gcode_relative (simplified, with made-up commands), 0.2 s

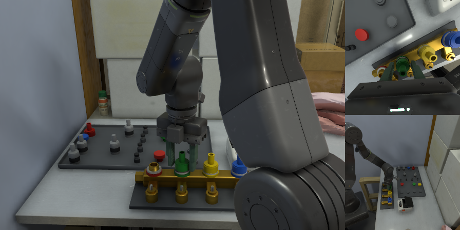R 422 18 824, 0 0 -100, -71 -70 1, 47. Base. Camera -186 249 1228, 87 -30 -39, -33 -94 -1

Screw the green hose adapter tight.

G91 G1 X0.0 Y-0.6 Z0.1 A0.0 B-0.1 C24.0 S46.6
